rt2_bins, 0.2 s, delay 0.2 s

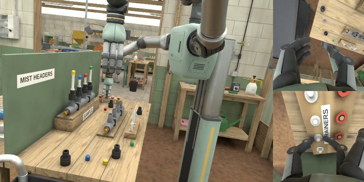R 482 -555 50, 2 3 -100, 14 99 3, 23, tips 0 -21 145, 23 102 129, 0 19 147, -23 102 129. L 493 398 397, -1 0 -100, 0 -100 0, 47, tips 0 33 144, 23 -31 147, 0 -31 147, -23 -31 147. Base. Camera 512 1092 483, -16 -96 -22, -98 14 12

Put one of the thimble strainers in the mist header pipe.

0 128 128 127 127 128 131 231 128 131 128 128 128 128 128 125 128 128 128 128 128 128 128 128 128 128 160 128 128 128 128 128 128 128 128 128 128 128 128 128 128 128
